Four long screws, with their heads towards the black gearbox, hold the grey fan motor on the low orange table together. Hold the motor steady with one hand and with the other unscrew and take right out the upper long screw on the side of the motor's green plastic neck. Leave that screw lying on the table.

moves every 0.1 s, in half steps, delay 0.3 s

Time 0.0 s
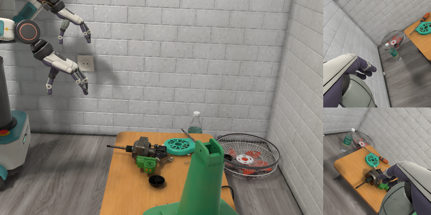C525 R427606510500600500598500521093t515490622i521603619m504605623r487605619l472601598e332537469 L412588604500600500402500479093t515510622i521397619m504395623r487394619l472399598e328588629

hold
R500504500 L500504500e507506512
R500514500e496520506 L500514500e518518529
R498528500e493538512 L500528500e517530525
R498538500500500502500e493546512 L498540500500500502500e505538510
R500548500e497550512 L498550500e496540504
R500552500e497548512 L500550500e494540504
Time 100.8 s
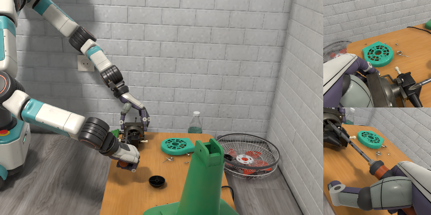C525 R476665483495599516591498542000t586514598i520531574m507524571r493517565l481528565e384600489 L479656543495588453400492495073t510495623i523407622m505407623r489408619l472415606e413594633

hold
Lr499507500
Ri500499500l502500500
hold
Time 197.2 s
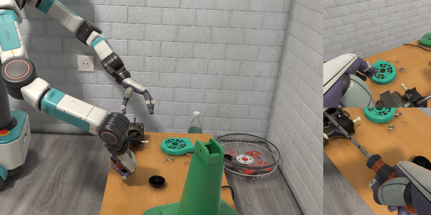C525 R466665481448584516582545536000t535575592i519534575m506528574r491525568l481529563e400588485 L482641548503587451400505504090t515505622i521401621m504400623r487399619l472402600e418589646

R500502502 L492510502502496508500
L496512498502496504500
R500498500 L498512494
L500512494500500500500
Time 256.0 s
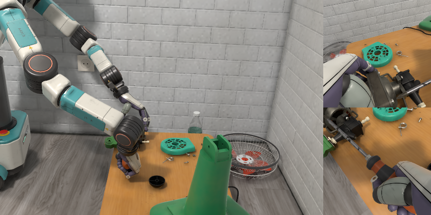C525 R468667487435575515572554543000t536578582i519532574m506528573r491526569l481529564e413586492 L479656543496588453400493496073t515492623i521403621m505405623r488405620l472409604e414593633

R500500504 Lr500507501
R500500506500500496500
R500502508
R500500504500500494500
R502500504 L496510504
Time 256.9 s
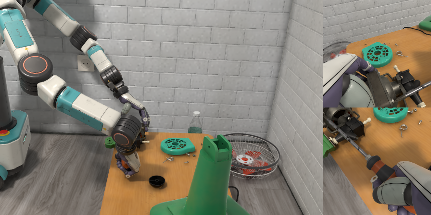C525 R468667488438577515574552543000t536578582i519532574m506528573r491526569l481529564e409587489 L479656543496588453400493496073t515492623i521403621m505405623r488406620l472409604e414593633

hold
hold
hold
L496510502
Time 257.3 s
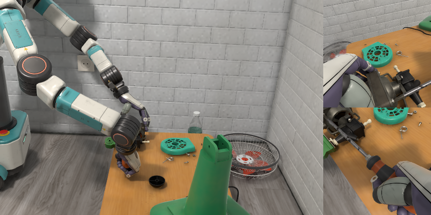C525 R468668488439578516575550543000t536578582i519532574m506528573r491526569l481529564e409587489 L479656543496588453400493496073t515492623i522403621m505405623r488406620l472409604e414593633

hold
R500500500
hold
R500498504
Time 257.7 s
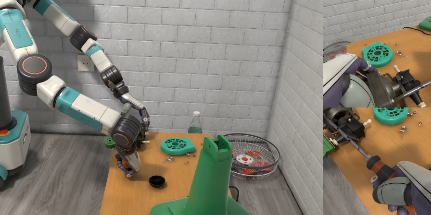C525 R468668488439578516575550543000t536578582i519532574m506528573r491526569l481529564e409587489 L479656543496588453400493496073t515492623i522403621m505405623r488406620l472409604e414593633

R506502504501498484500 L496510504
R514506505502498462500e446498465
R516506503503500450500e430498458 L496510500
R518504503505500446500e430504468
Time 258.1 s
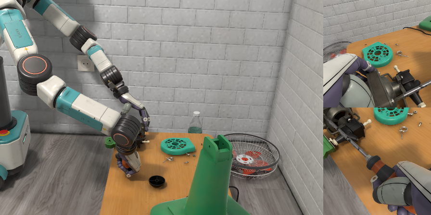C525 R468668489439578516575550543000t536578582i519532574m506528573r491526569l481529564e409587489 L479656543496588453400493496073t515492623i522403621m505405623r488405620l472409604e414593633

R520504505505500444500
R522500505505500444500
R522498505505500444500 Lt502455486m500520499r499506501
R522496505503500444500
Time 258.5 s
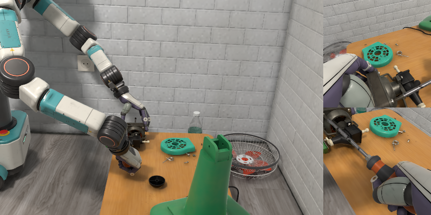C525 R473670489472594518588517544000t536578582i519532574m506528573r491526569l481529564e393588481 L479656543496588453400493496073t515492623i521403621m505405623r488405620l472409604e414593633

R520494505503500444500 L496510502
R520494505503500444500
R518492503503500444500
R516490503503500446500
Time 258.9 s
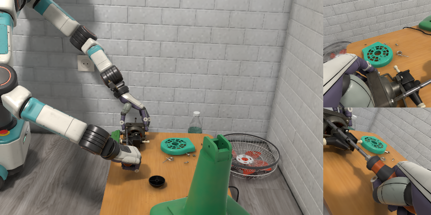C525 R480669490513597522587479544000t536578582i519532574m506528573r491526569l481529564e382597485 L479656543496588453400493496073t515492623i521403621m505405623r488405620l472409604e414593633

R516488503505502446500
R516486503505502444500 L494510500
R514484503505500446500 L494510502
R514482503503498446500 L496510502
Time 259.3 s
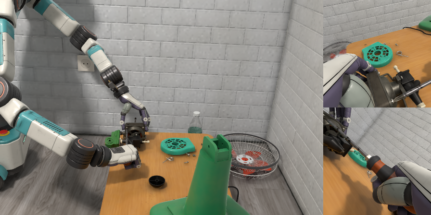C525 R484667490546585524574448543000t536578582i519532574m506528573r491526569l481529564e379607495 L479656543496588453400493496073t515492623i521403621m504405623r488405620l472409604e414593633

R510484503502500456500
R506490502504500470500
R502496500501500488500
R500500496498500504500
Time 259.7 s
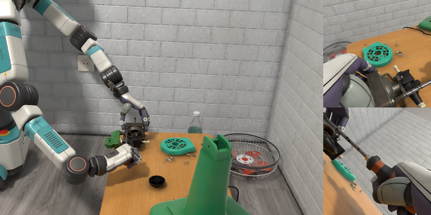C525 R489662490577558527546421541000t536578582i519532574m506528573r491526569l481529564e389612506 L479656543496588453400493496073t515492623i521403621m504405623r488405620l472409604e414593633

R498506494499500516500
R497508490499500520500
R493512490498500532500
R488516491495500552500e428502466
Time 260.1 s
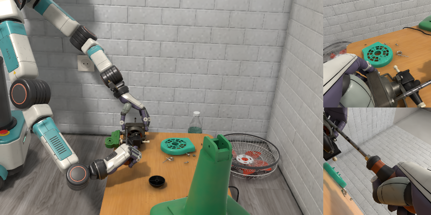C525 R490660490583548527536416540000t536578582i519532574m506528573r491526569l481529564e396609506 L479656543496588453400493496073t515492623i521403621m504405623r488405620l472409604e414593633

R482518497494500566500e427484446
R480518499494502568500e453460433
R480514499494502568500e484440425
R476510499496500568500
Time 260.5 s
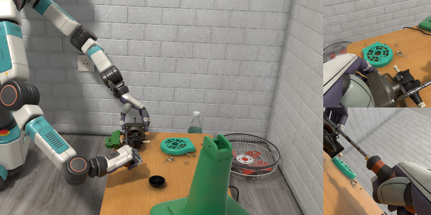C525 R488664488568569526556429542000t536578582i519532574m506528573r491526569l481529564e386611503 L479656543496588453400493496073t516492623i521403621m504405623r488405620l472409604e414593633

R472508499496500568500
R474504497496500570500 L496510504
R472500495496502570500 L496510502
R472498493494502568500
